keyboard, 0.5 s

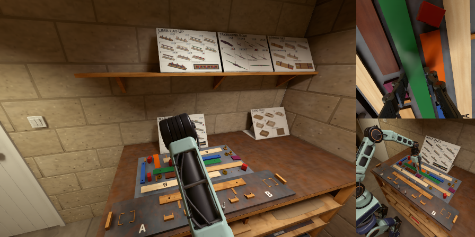R 60 607 632, 23 97 6, -23 -1 97, 37. Base. Camera 646, 0 39 92, 100 0 0

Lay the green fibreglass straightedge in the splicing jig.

> d1 r40 s4 x12
